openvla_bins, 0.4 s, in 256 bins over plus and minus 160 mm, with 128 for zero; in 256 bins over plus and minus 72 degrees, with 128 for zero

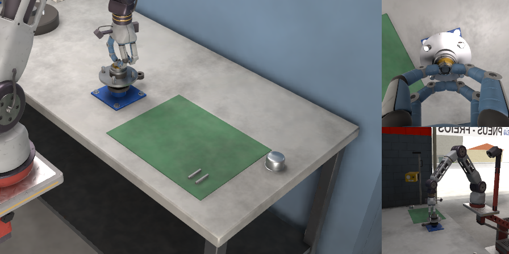R -215 -202 1790, -6 79 60, -52 -54 66, 18, tips 18 -16 131, 18 18 131, -18 5 130, -18 -5 129. Base. Camera 1049, 5 -79 -61

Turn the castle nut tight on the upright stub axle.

129 133 121 124 180 168 6 128 128 128 128 128 128 128 128 128 128 128 128 128 128 128
